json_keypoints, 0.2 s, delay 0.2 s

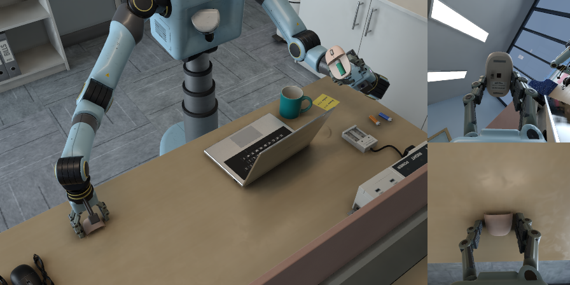R 482 -670 7, 1 0 -100, 0 -100 0, 66. L 639 85 333, -7 -77 63, -43 -54 -72, 49. Camera 1274 -764 1022, -60 39 -70, 56 82 -2
{"right": {"points": [480.6, -670.2, 127.2, 481.9, -626.9, 7.3, 482.1, -713.3, 7.2]}, "left": {"points": [647.5, 177.7, 257.8, 623.9, 66.1, 308.5, 654.0, 103.9, 358.3]}}

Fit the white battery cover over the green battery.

{"right": {"points": [481.1, -670.4, 124.7, 482.2, -631.9, 4.7, 482.4, -708.6, 4.6]}, "left": {"points": [648.1, 176.8, 257.6, 625.5, 66.6, 310.3, 653.4, 101.6, 356.3]}}
